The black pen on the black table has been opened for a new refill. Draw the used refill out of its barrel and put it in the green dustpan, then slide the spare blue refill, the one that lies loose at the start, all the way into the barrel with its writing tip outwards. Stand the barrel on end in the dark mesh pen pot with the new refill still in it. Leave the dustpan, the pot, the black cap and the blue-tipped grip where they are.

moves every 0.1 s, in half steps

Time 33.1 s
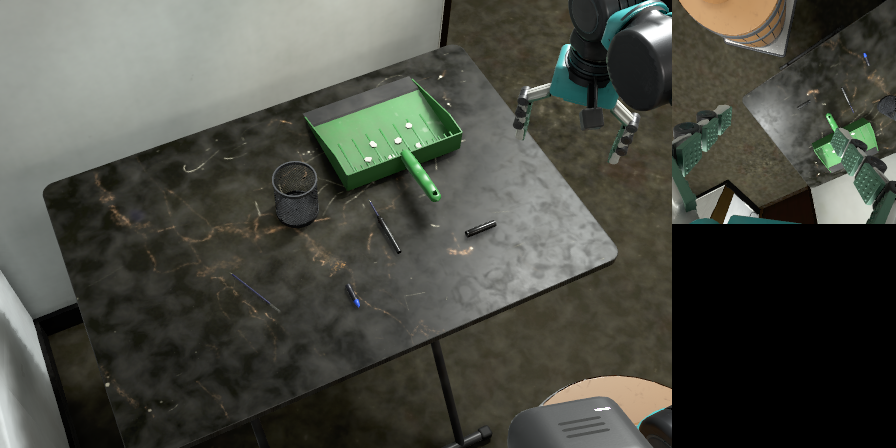C555 R577730445500600500406500534116

R499498498500500500460
R496502500500492500460
R489510505500482500460
R479524512500466500500
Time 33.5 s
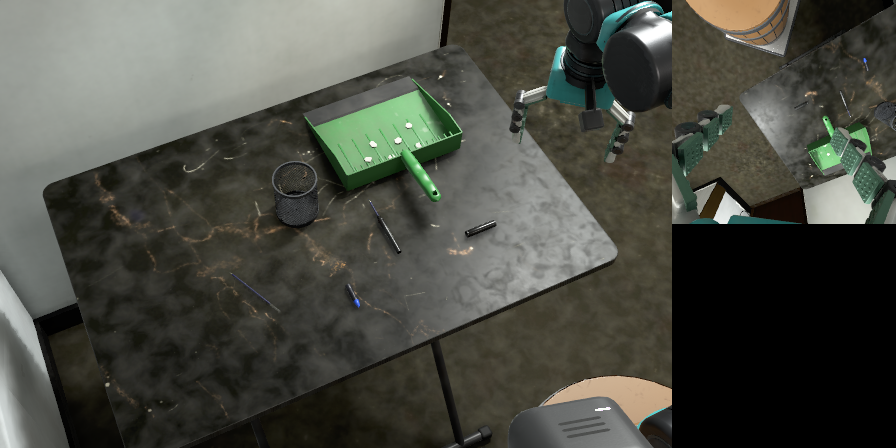C555 R576732446500600500403500525112

R470536516500448500460
R461542521500434500460
R458546524500428500460
R457548525500426500460
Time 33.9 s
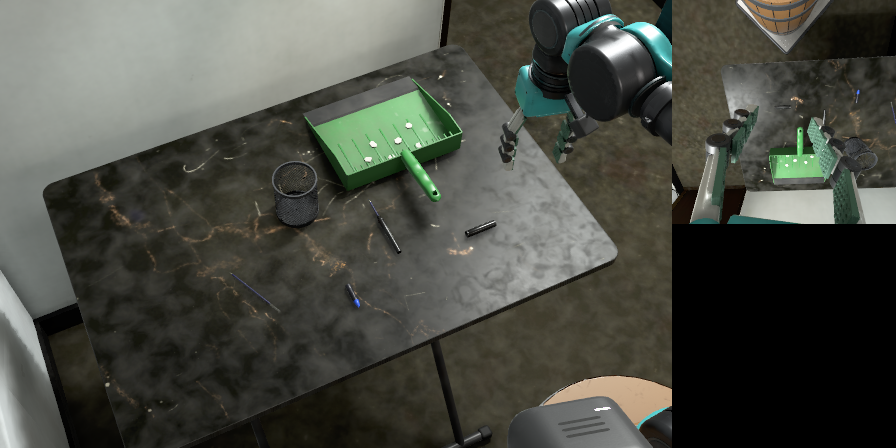C555 R567742451501600500403500476058

R458550524501426502460
R458550524501426502468
R457548525500426500500
R457548525500426500500
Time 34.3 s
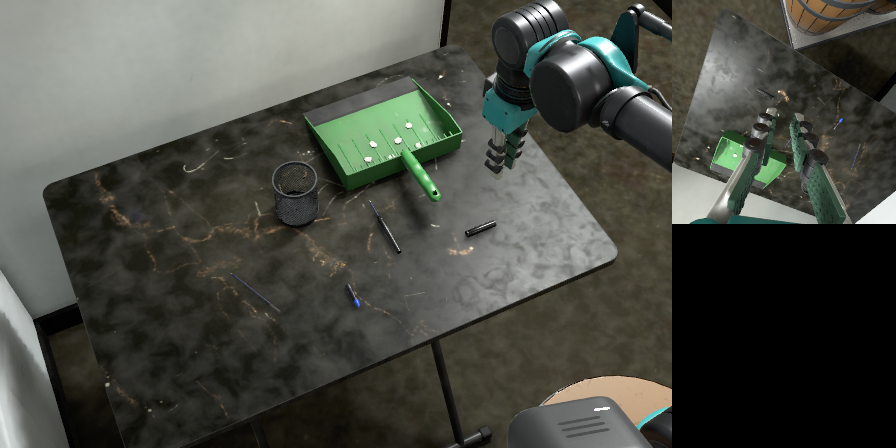C555 R558754456501600500430500429018

R457548525501424502500
R458548524501424502500
R458548524500426500500
R458548524500426500500
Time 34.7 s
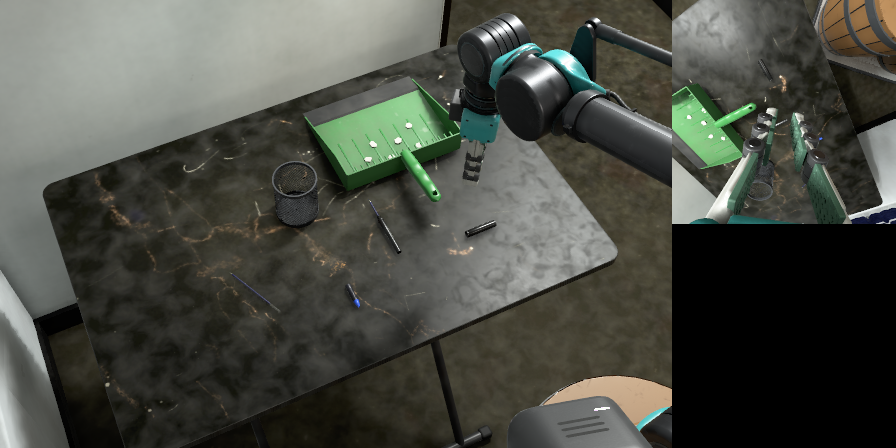C555 R549765462501600500479500402019

R457548525500424500500
R458548524501424502500
R458548524501426502500
R458548522500426500500
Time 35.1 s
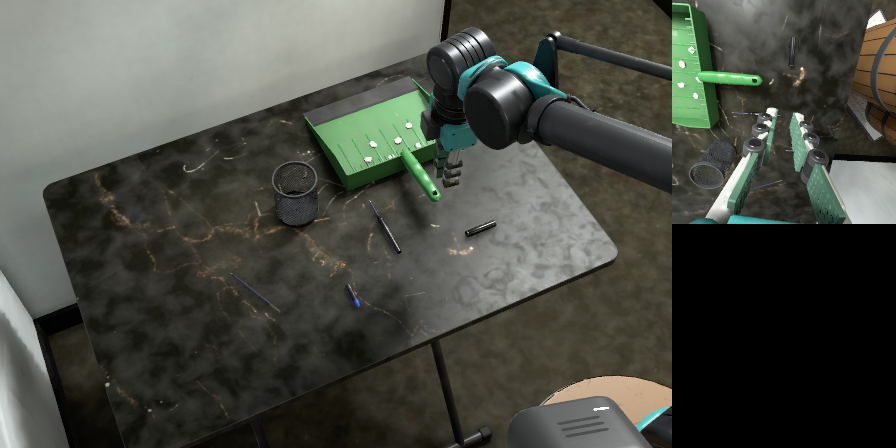C555 R539776468500600500534500406019

R456548523500424500500
R458548524500424500500
R459548526501426502500
R458548524501426502500
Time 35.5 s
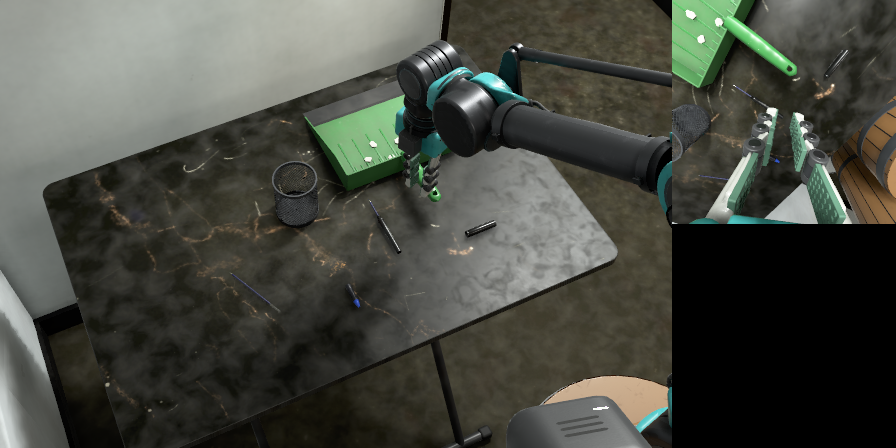C555 R530787473500600500579500439019

R458548522500424500500
R458548524500424500500
R458548524500426500500
R460546523501426502500
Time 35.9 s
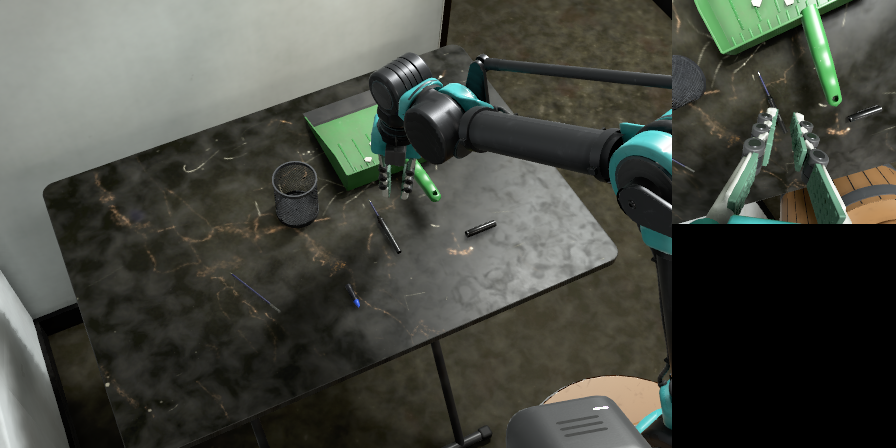C555 R521798479501600500600499490019

R460546523501428502500
R466540521500436500500
R472532516500448500500
R481522511501462502500
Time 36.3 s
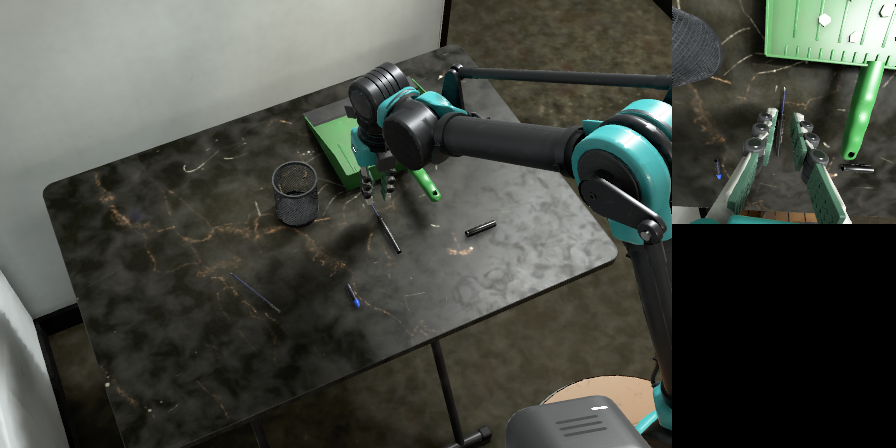C555 R513807483501600500594499534019

R487512506501476502500
R493504503500488500500
R497500499500494500500
hold
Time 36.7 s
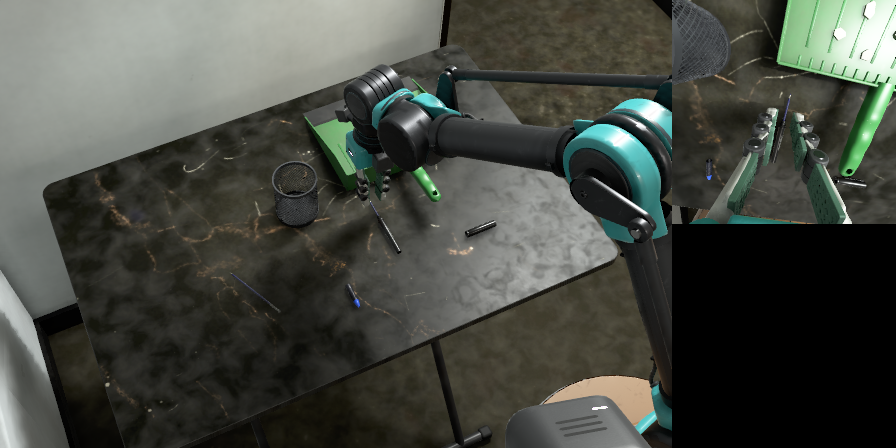C555 R512809484500600500591500542019

hold
R502496499
hold
hold
R504494498
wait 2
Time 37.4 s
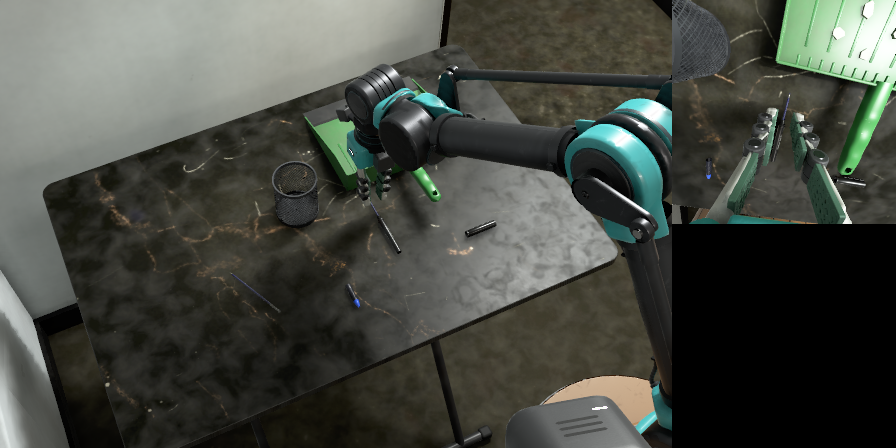C555 R512808484500600500591500542019

R501496497
hold
R502498499
R502514504501502502500
R501530506
R501538506503500501500
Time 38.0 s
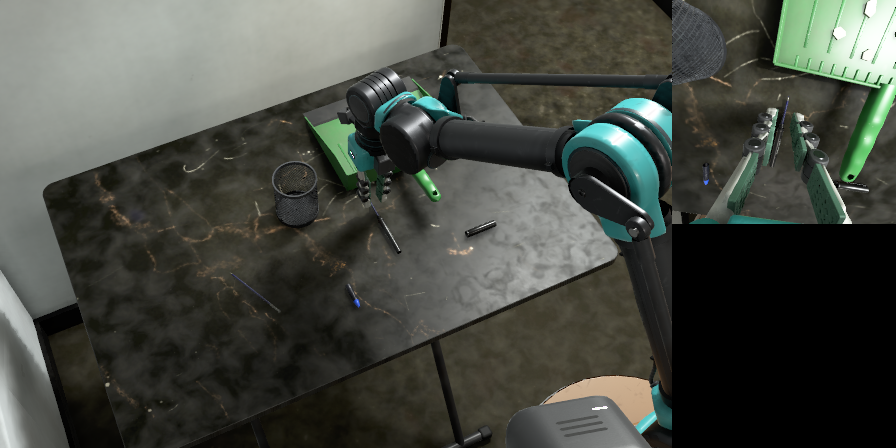C555 R512812485500600500591500541019

R502536504
R502526499
R500514500
hold
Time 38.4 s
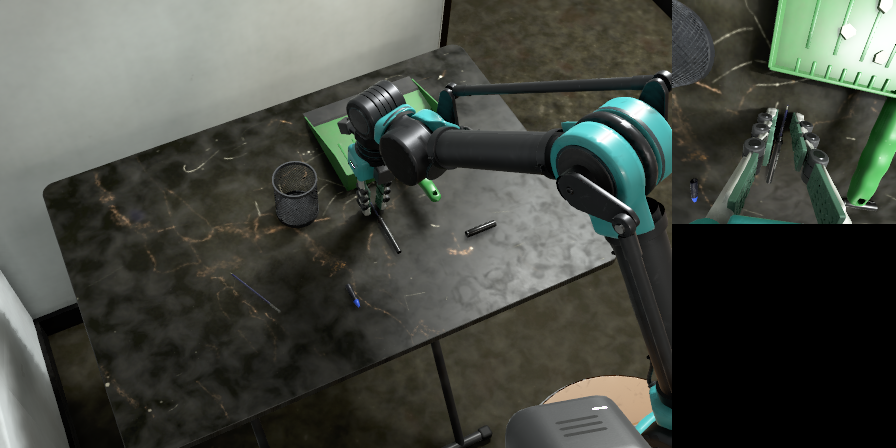C555 R512818485499600501591500542019

R502498499
R502496499500502500481
hold
hold
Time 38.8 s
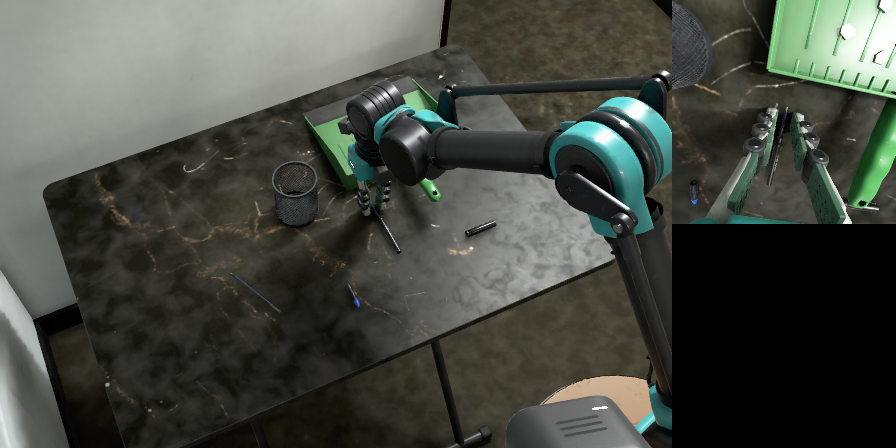C555 R512818485500600501591500541019

hold
hold
hold
hold
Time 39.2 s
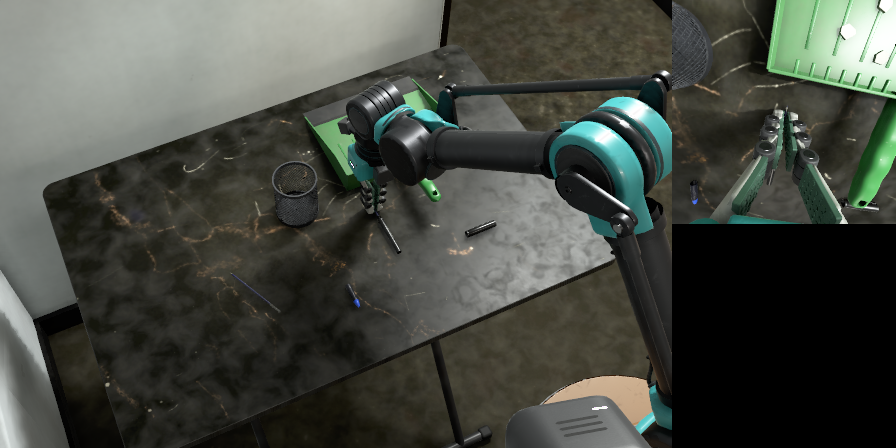C555 R512818485500600501591500541003

hold
hold
hold
R503496483500508500500
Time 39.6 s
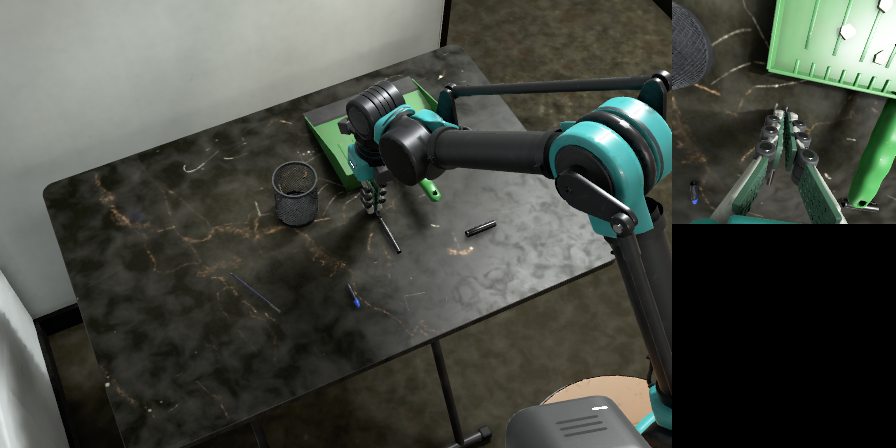C555 R512818485500600501591500541002

R507496468500518500500
R509498454500526500500
R508498447500532500500
R508496443500534500500
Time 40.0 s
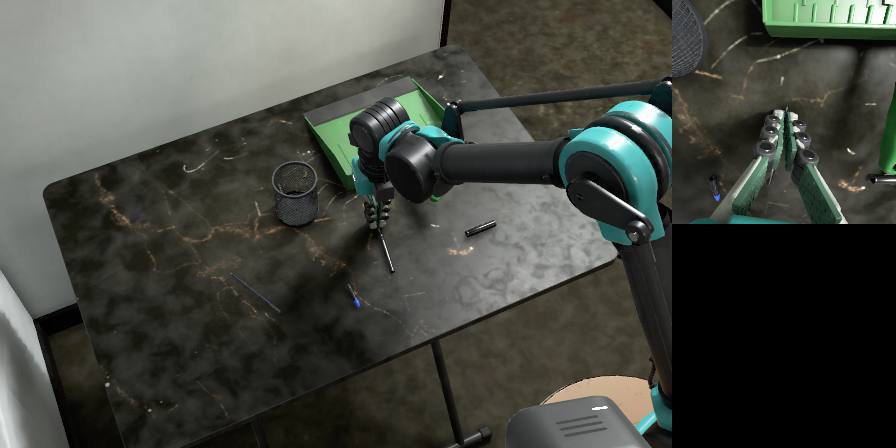C555 R514818475500600502598500521002

R510496442500534500500
R512498441500532500500
R510498442500532500500
R508498443500532500500
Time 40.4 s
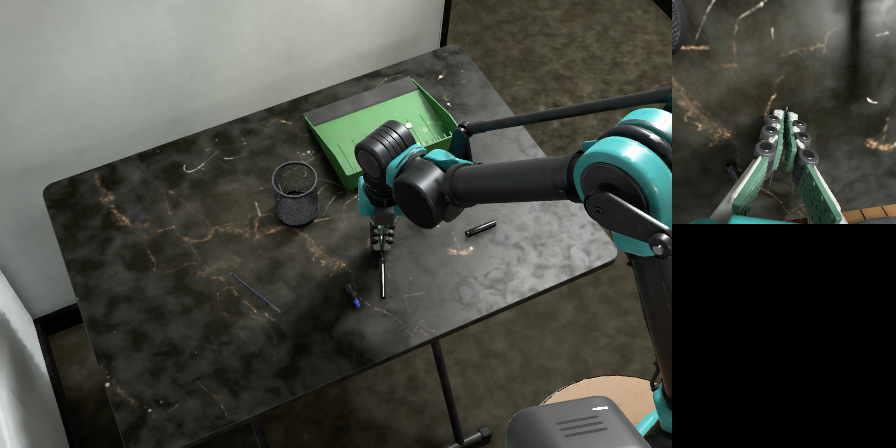C555 R516818463500600502600500496002

R508496443500530500500
R509496445500528500500
R510498451500526500500
R507498468498518501500
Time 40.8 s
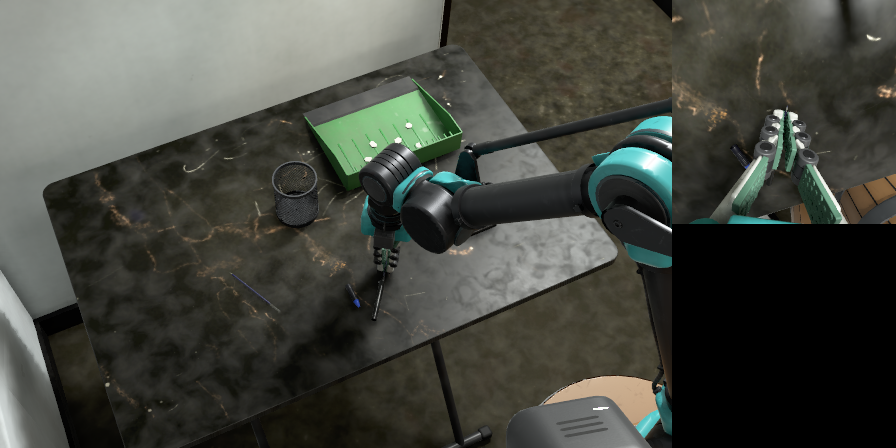C555 R518818452500600502597500476002

R506498490498510501500
R508496512
R511496528500502500500
R514496540
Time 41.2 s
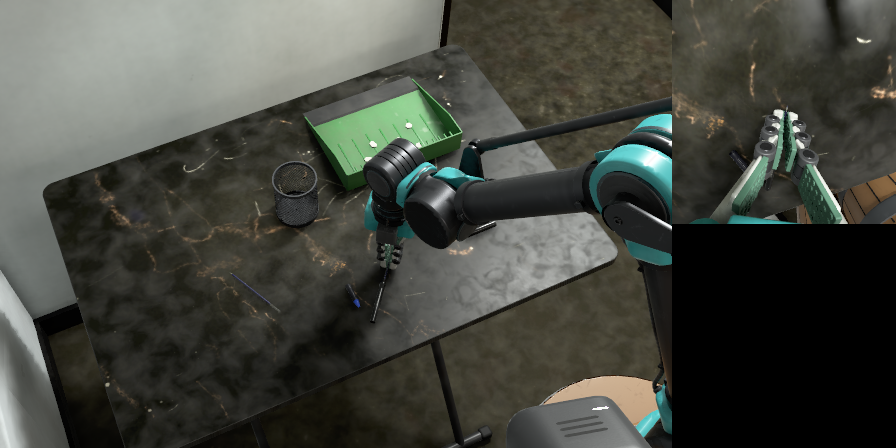C555 R519818456500600501596500473002

R515498546
R516498548
R513496547
R515496546502500499500
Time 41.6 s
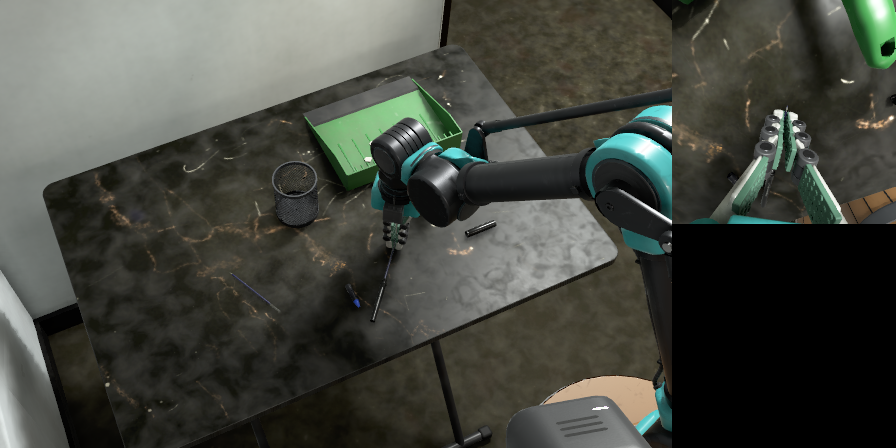C555 R522818466500600501596500473002

R513496547
R511496546
R505496544
R497496535
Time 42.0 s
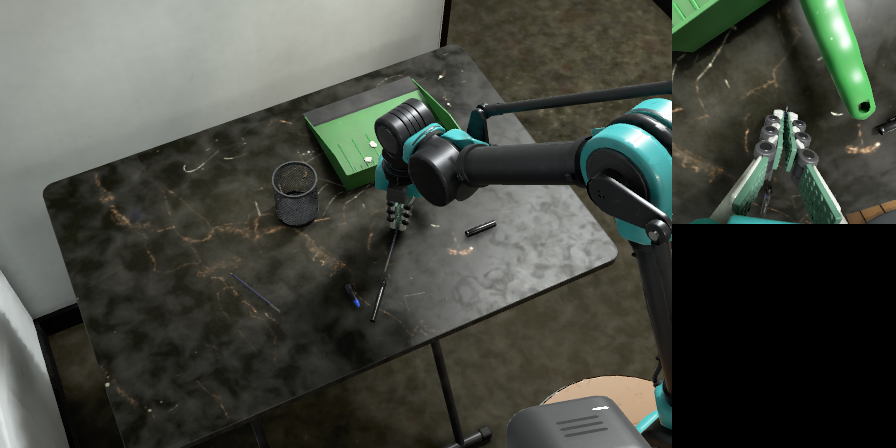C555 R524818476500600501596500473002

R489498523
R492498511
hold
hold
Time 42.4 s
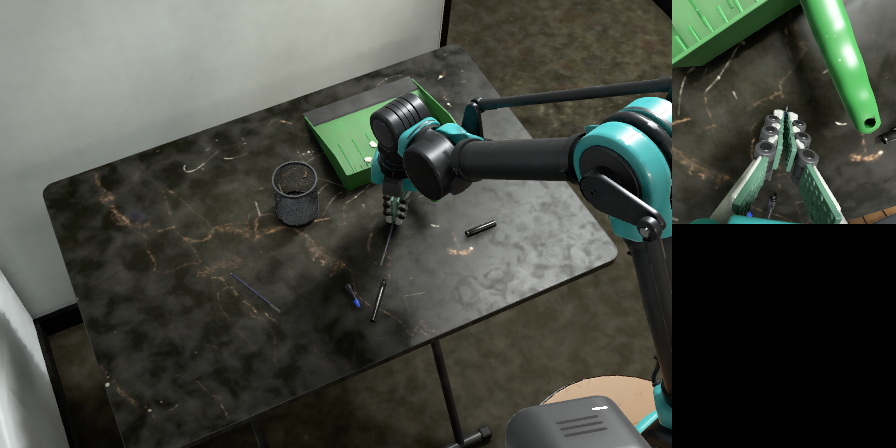C555 R522818479500600502596500473002

R501496497
hold
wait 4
R498478501
R496460511500498500500
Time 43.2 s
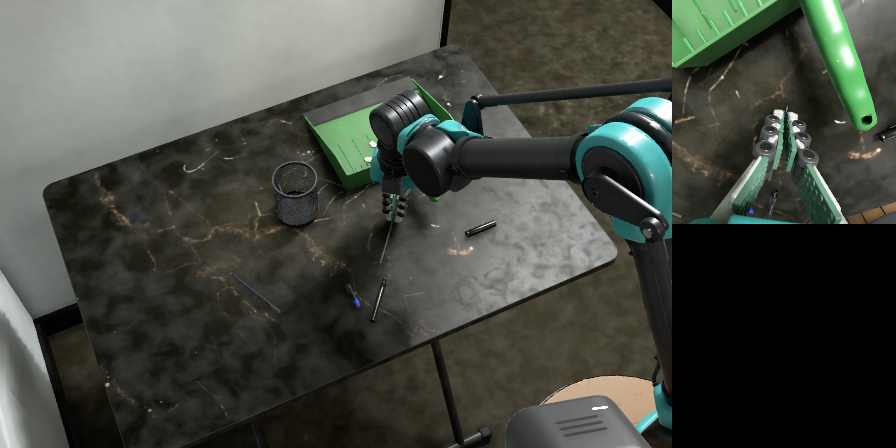C555 R522815479501600502596500473002

R491448533500496500500
R485442561500492500500
R478442579500490500500
R477444586500490500500
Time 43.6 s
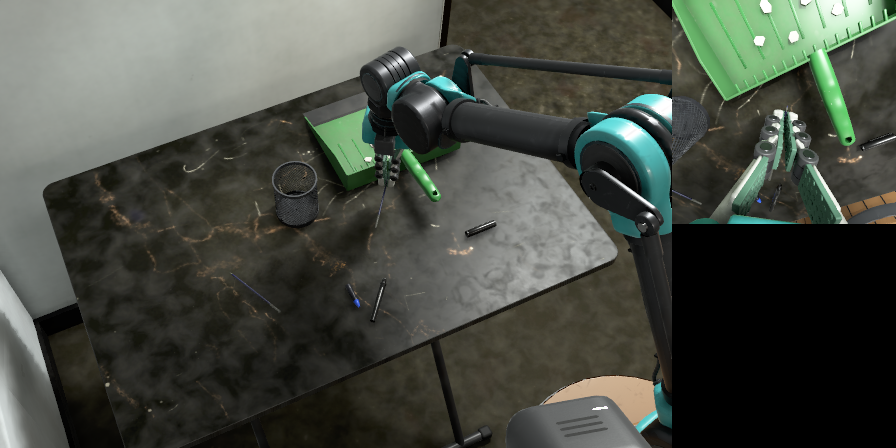C555 R518804493501600501598499479002

R475446587501490502500
R475444587501490502500
R477444586501490502500
R477446586501488502500
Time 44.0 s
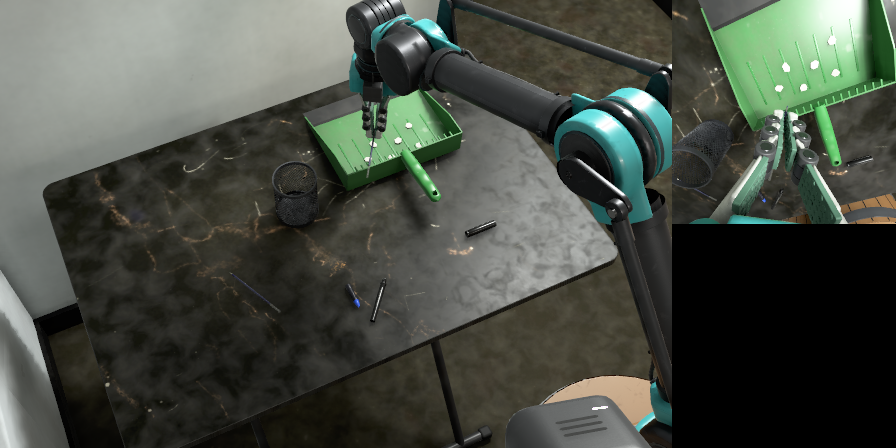C555 R512792512501600500599499487002

R478448584501488502500
R479452577501490502500
R482464564503492501500
R486482549503494501500
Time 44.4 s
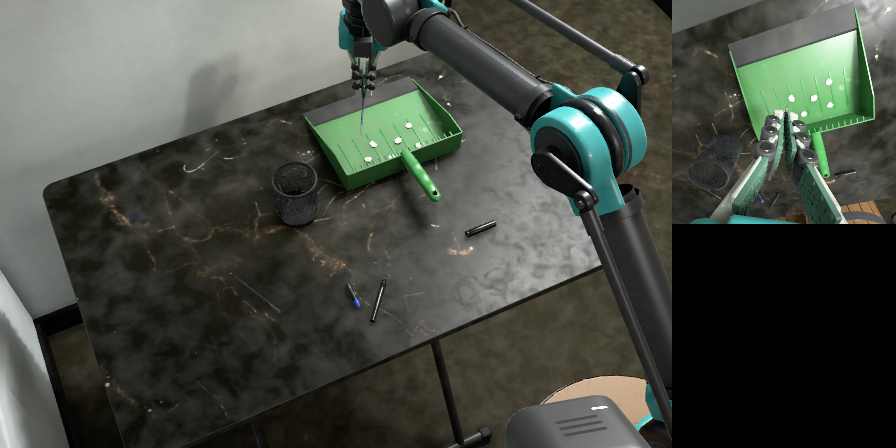C555 R508784527501600499600499494002

R490518534
R493552523501498502500
R496572515
R499578507500498500500
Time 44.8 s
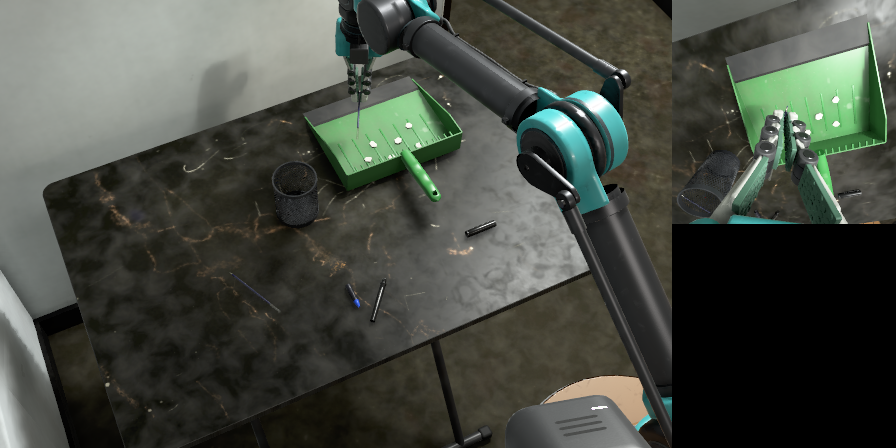C555 R506796532500600500600500495002

R499576503
R501572502
R502566499
R502556499
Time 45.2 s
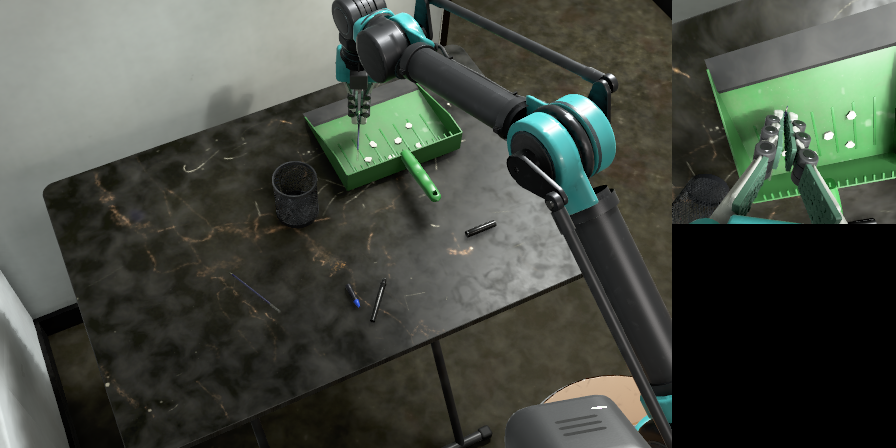C555 R506812532500600500600500496002

R501540497
R501526497500500500510
R501512497500500500508
hold
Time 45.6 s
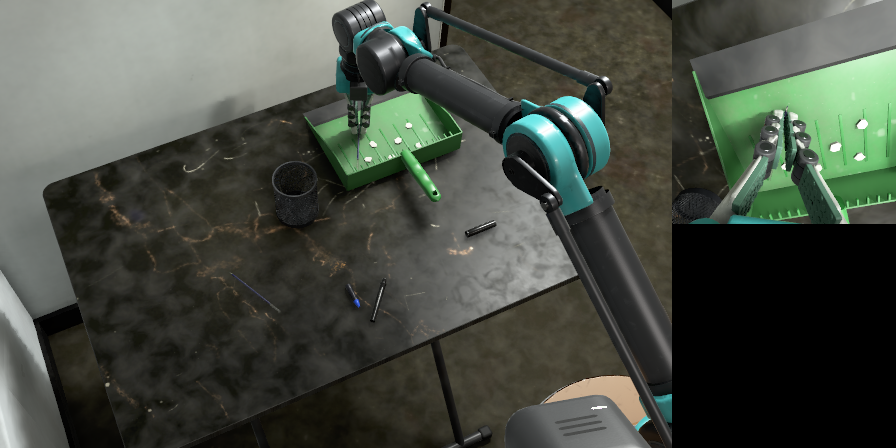C555 R506818532500600500600500496006

hold
hold
hold
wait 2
R502474499
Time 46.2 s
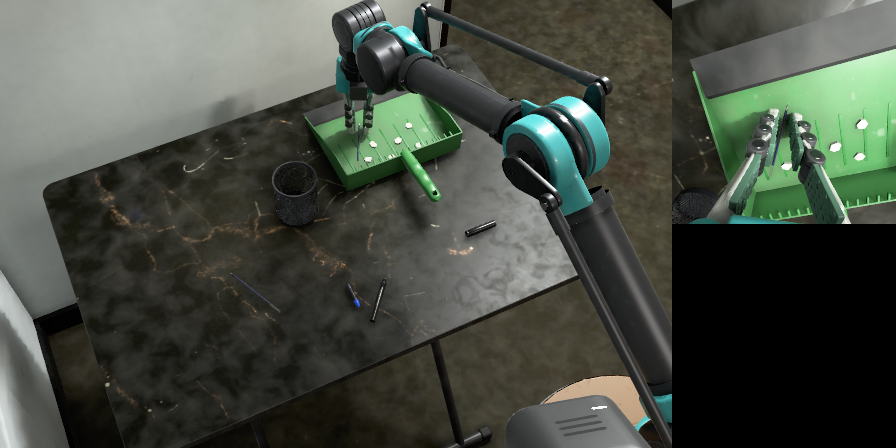C555 R506818532500600500600500496014

R498450496
R493426486500496500500
R484412472500492500500
R474416450502486499500
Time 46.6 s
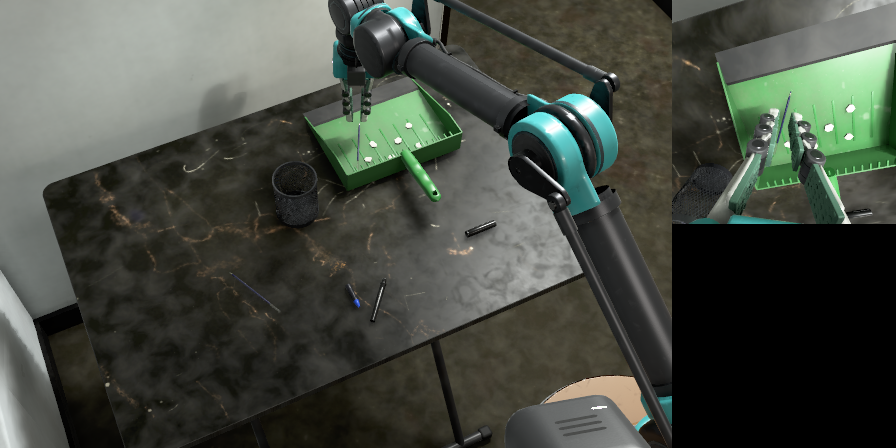C555 R505804530500600499600500498014

R461430432503480501500
R451446417501476502500
R448462410498474501500
R445474404500472500500
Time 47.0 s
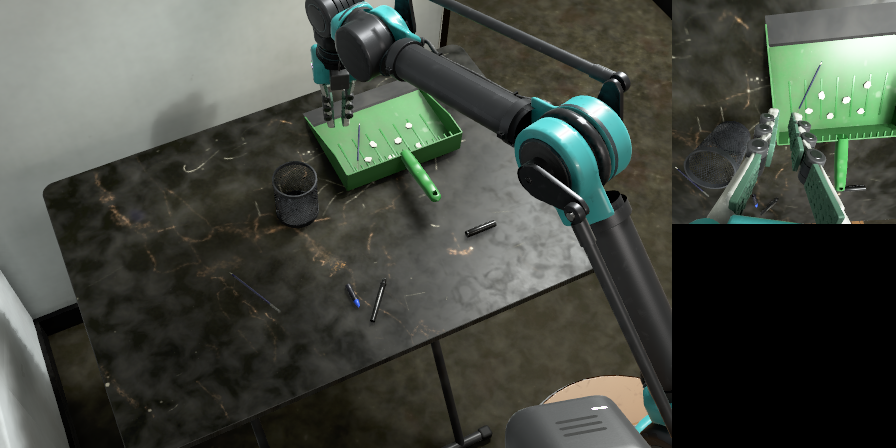C555 R495793514500600500599500515014

R445482402500472500500
R444484401500472500500
R443486403498472501500
R442486401498470501500
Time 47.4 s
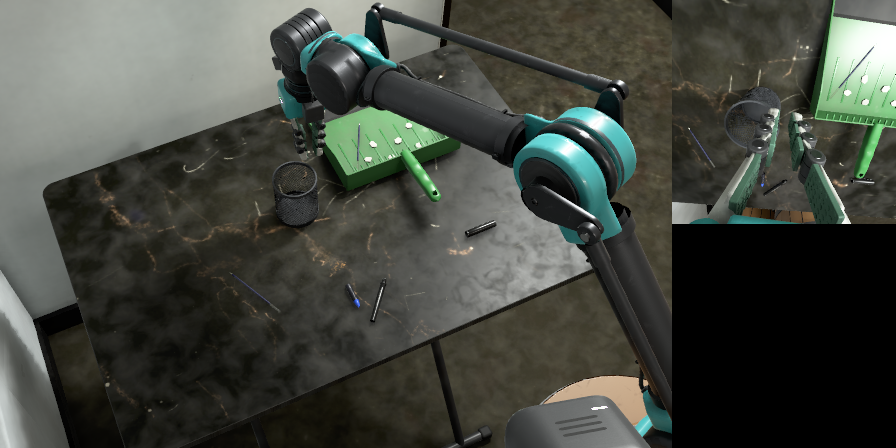C555 R483790493500600501593500536014

R444486401498470501500
R444486401500472500500
R443488403500472500500
R443492403498472501500
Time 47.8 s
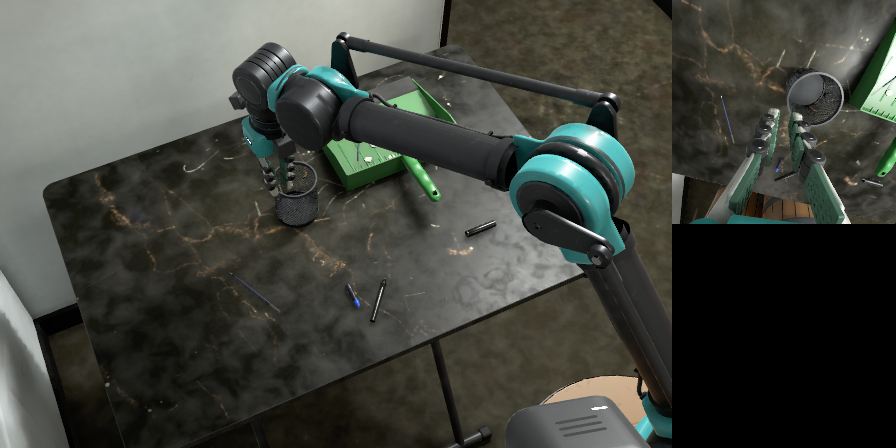C555 R470788472500600501583499555014

R446498406498472501500
R449510411498474501500
R452524419498476501500
R461542432500480500500
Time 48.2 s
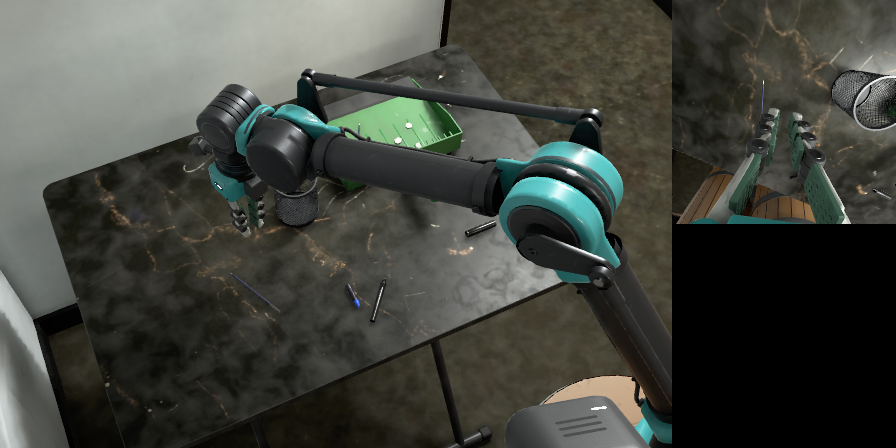C555 R459790453500600500571500570014

R471556448500486500500
R485562468498492501500
R492562484498496501500
R499548494
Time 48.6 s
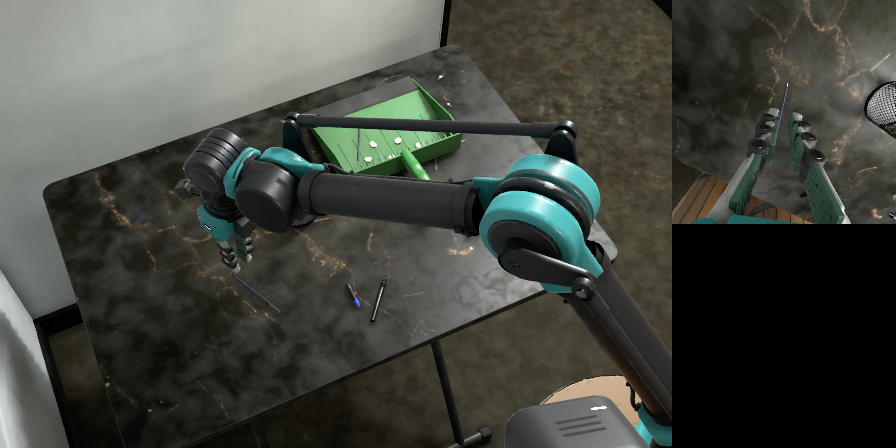C555 R454804445500600500566500575014

R501530497
R502512499
hold
hold
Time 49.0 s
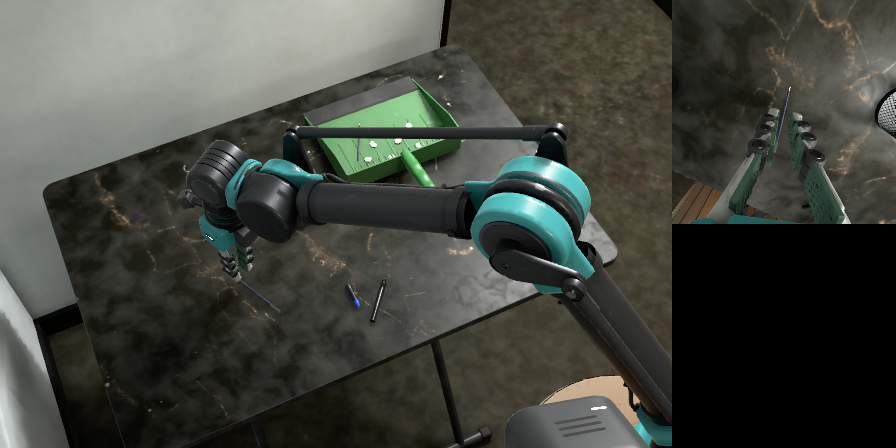C555 R454808445500600500566500575014

hold
hold
R494514505
R488532512
R486544513
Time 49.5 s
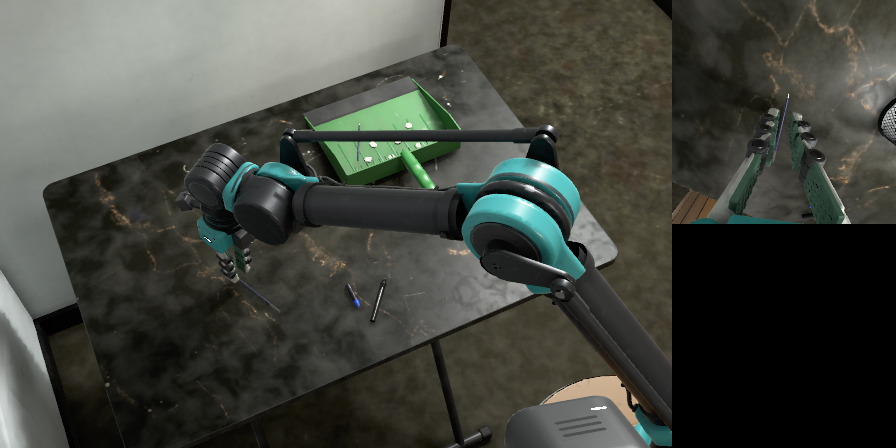C555 R453813447500600500566500575014

R493544508
R496532502
R500516500
hold
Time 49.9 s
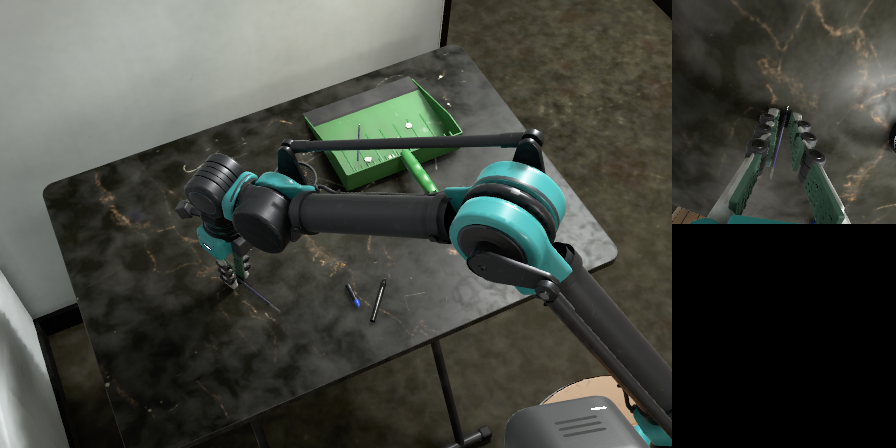C555 R452819448500600500566500575014

R502502499500500500493
R502502499500500500493
R502502499500500500493
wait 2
R501502497500498500495
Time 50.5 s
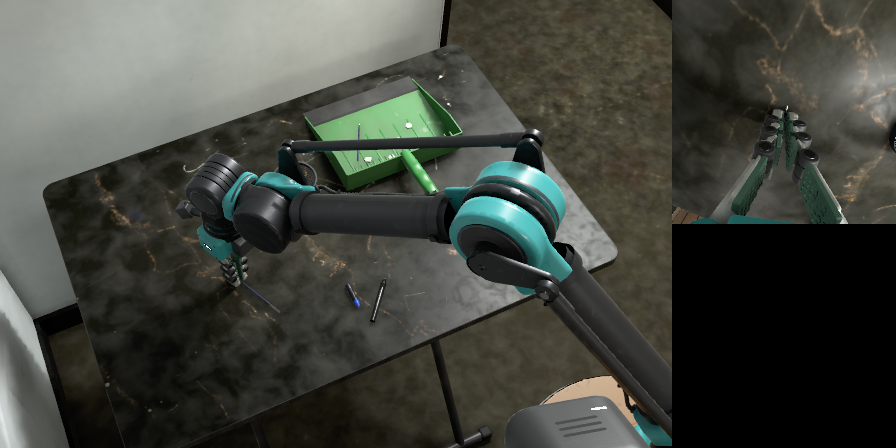C555 R452819448500600500566500575004

hold
R499500498500500500500
hold
hold
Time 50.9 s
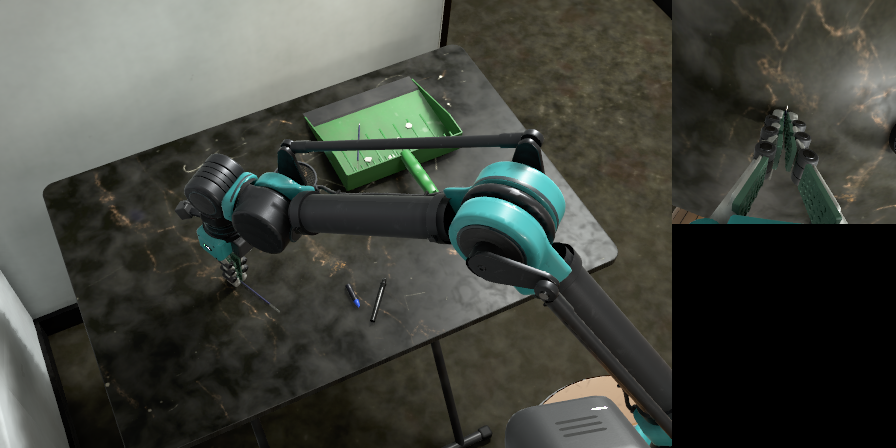C555 R452819448500600500565500576002

R507486501500502500500
R518472505500508500500
R544466514500520500500
R568470523501530502500
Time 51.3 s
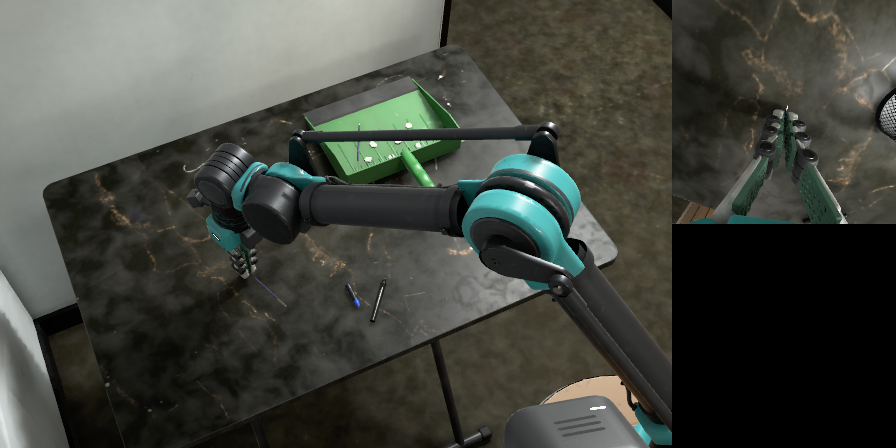C555 R458814450500600500573500569002

R588480531501536502500
R596486534502542499500
R599490535501544497500
R599490535501544497500
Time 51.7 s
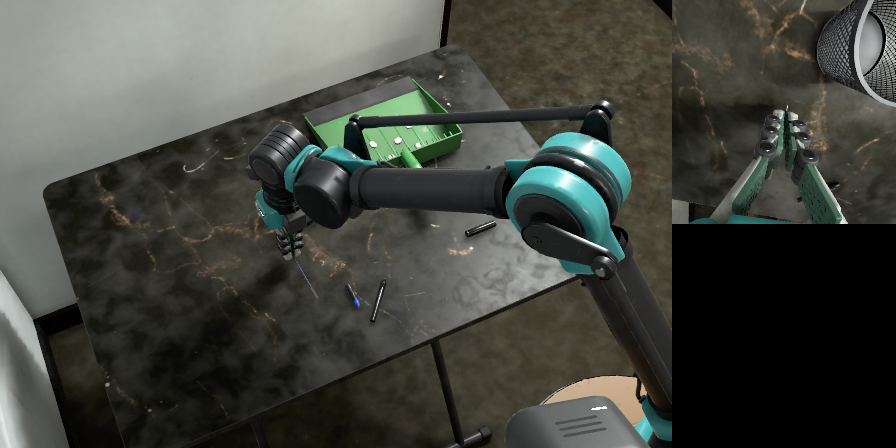C555 R478812458500600501590500543002

R599490537500544500500
R599488537500544500500
R599490537502544499500
R599490535501542497500
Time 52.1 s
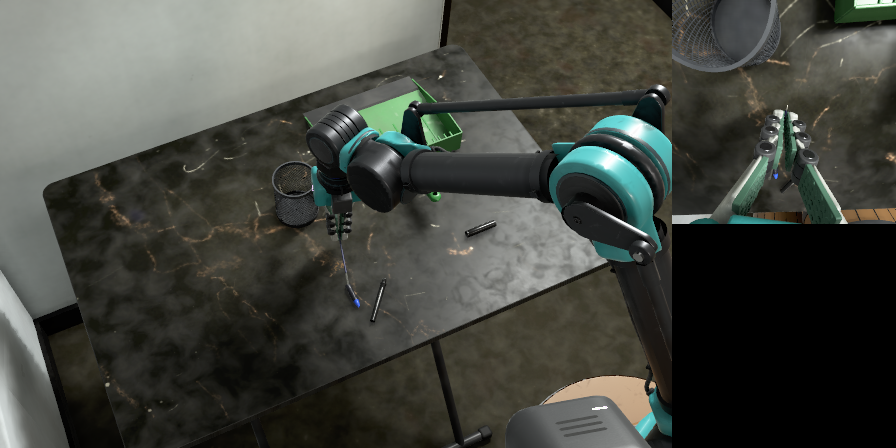C555 R499811466499600501599501512002

R596490534501542497500
R591492534501540497500
R583498531502536499500
R574504525502532499500
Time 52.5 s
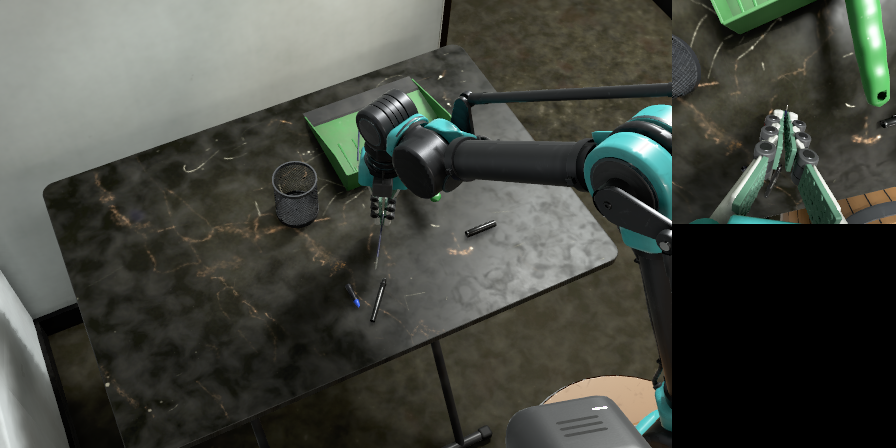C555 R518810473500600501599501483002

R552514517502524499500
R534522510501514497500
R517528503501506497500
R505528496500502500500
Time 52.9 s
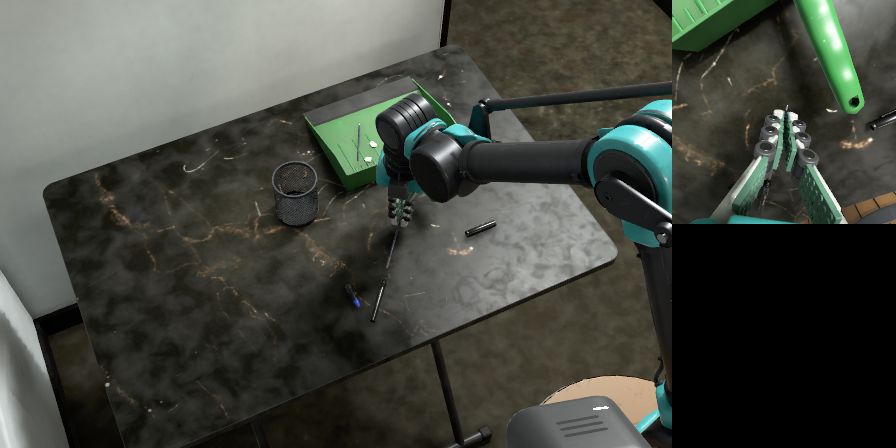C555 R524816475501600502596500474002

R498518487
R497504484500500500500
hold
hold
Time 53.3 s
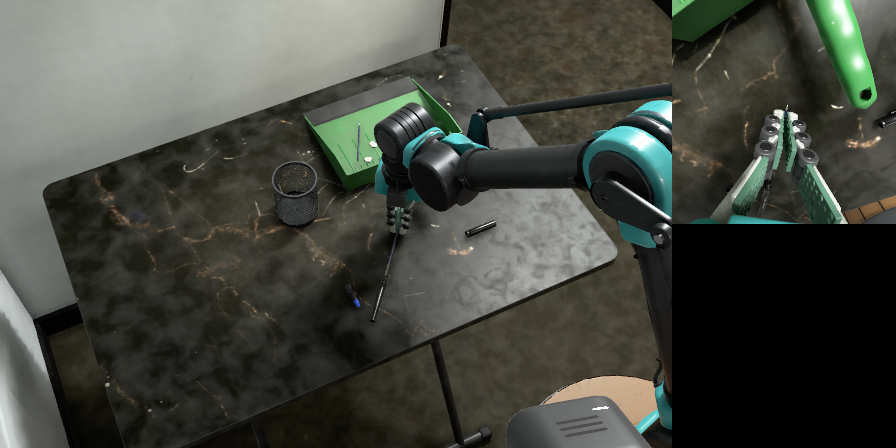C555 R524818473501600502596500474002

hold
R500496496
hold
R499498494
hold
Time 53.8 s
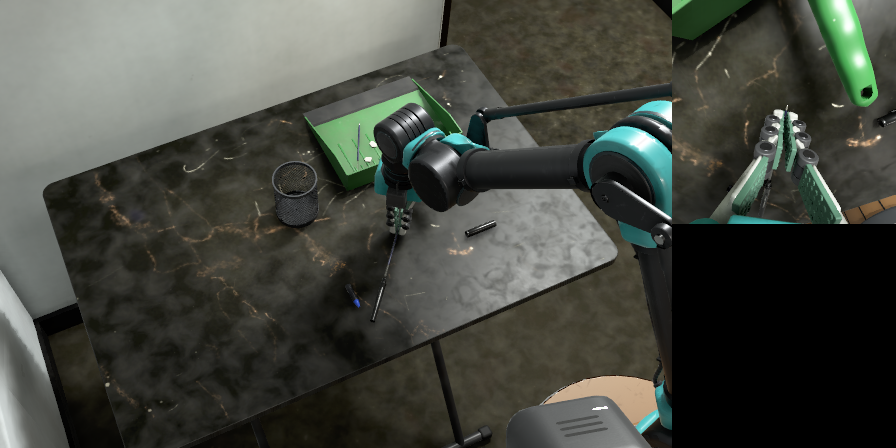C555 R524818472501600502596500474002

R500496496
R501496493
R501496493
R499498494
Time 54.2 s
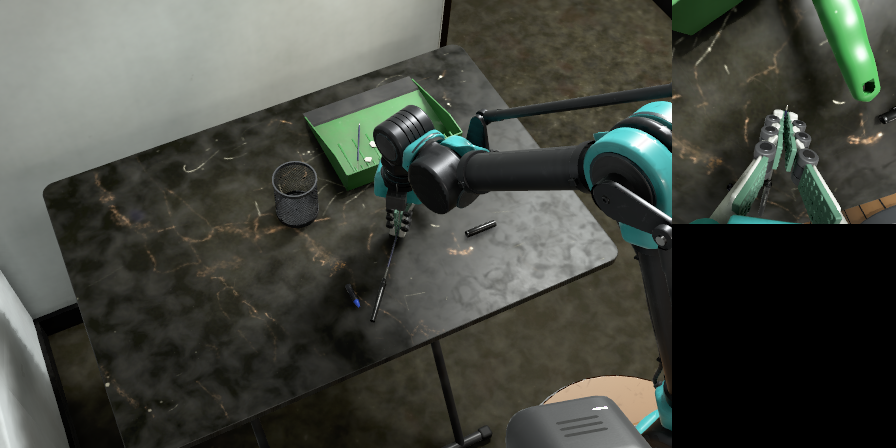C555 R523818471501600502596500474002

R499498494
R498496492
R498496487
R498498486
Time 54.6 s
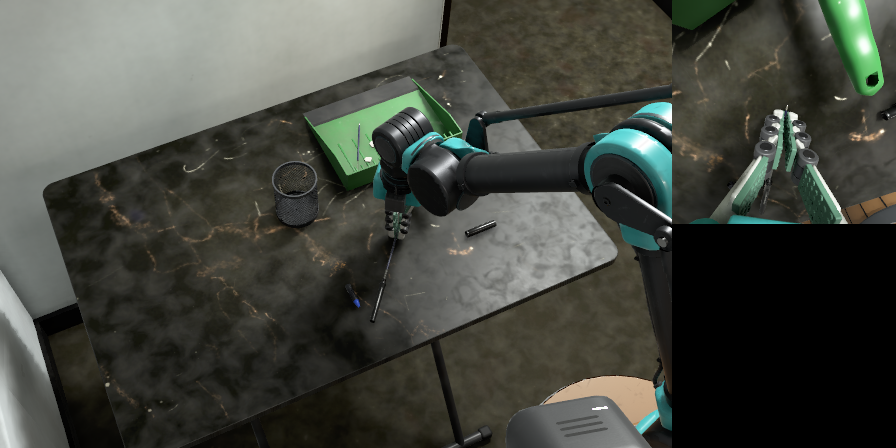C555 R523818470501600502596500474002

R495498480
R495496476
R493496472
R493498470
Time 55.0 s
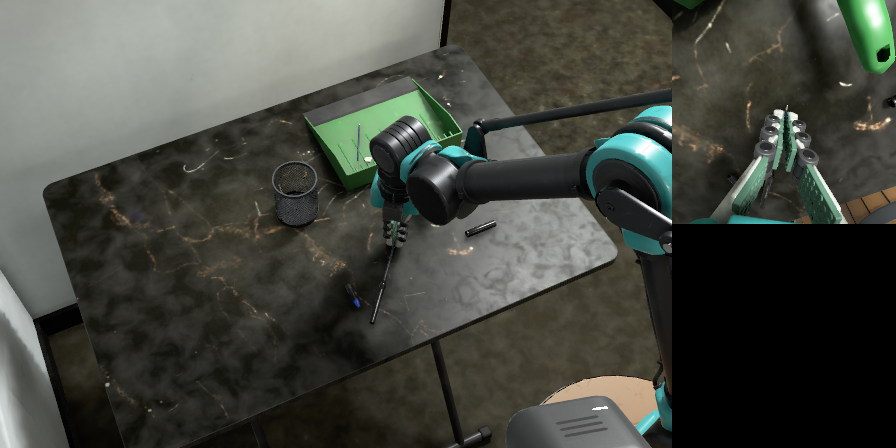C555 R522818465501600502596500474002

R493498466
R492498464
R493498466
R493498466
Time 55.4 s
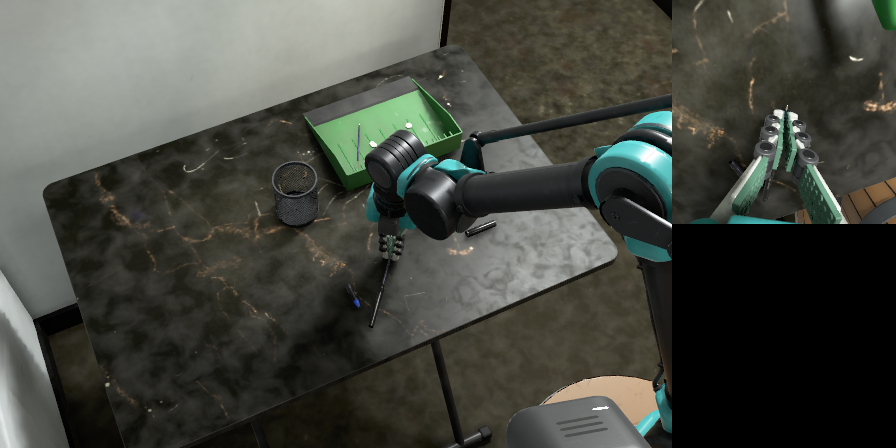C555 R520818458501600502596500474002

R493498466
R493498468
R493498470
R493496472
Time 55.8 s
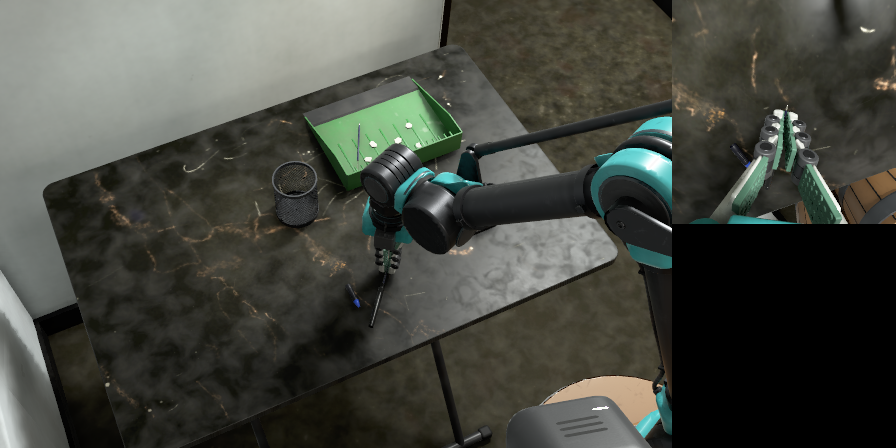C555 R518818452501600502596500474002

R495496476
R497498479
R498498487
hold
